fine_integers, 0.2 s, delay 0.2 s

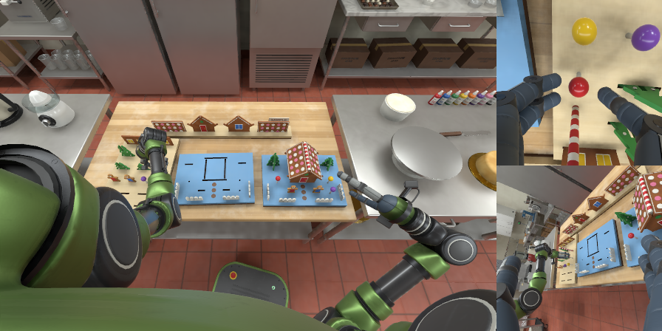R 416 -191 1269, 57 74 -36, 22 -56 -80, 126, tips 0 -75 146, 12 74 147, -12 74 147. L 480 574 928, 0 0 -100, -22 97 0, 39, tips 0 29 145, 12 -27 147, -12 -28 147. Base. Camera 98 18 1795, 50 13 -86, 26 -97 0
41633,-19113,126865,-20230,1156,-7804,12610,0,-7491,14556,1152,7365,14673,-1151,7365,14673,48018,57407,92753,-3513,31202,30,3935,0,2896,14505,1152,-2746,14652,-1152,-2752,14663,0,0,0

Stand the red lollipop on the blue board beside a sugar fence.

41659,-19100,126859,-20234,1153,-7806,12610,0,-7483,14560,1151,7360,14675,-1152,7360,14675,48017,57428,91551,-3527,31271,-126,3902,0,2902,14500,1151,-2757,14646,-1152,-2762,14657,0,-1,0
